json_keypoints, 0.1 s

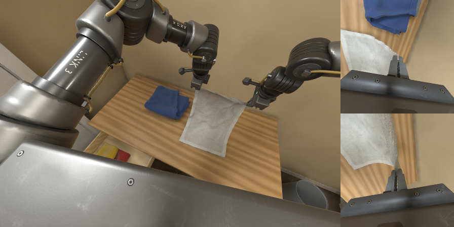R 553 -303 1088, 31 -8 -95, 92 -22 32, 4. L 616 -37 1089, 32 -7 -95, 92 -21 32, 3. Base. Head 12 56. Camera 120 14 1533, 55 12 -83, 21 -98 0
{"right": {"points": [516.3, -293.4, 1201.2, 542.3, -300.0, 1083.6, 564.7, -305.3, 1091.4]}, "left": {"points": [578.1, -27.9, 1203.0, 626.5, -39.0, 1093.2, 605.5, -34.2, 1085.8]}, "base": [0.0, 0.0, 0.000], "head": [0.209, 0.979]}

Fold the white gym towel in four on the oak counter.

{"right": {"points": [531.0, -296.5, 1173.9, 564.4, -304.5, 1058.4, 582.5, -308.7, 1065.7]}, "left": {"points": [593.6, -29.9, 1175.6, 645.9, -41.5, 1067.8, 627.5, -37.3, 1060.3]}, "head": [0.211, 0.976]}
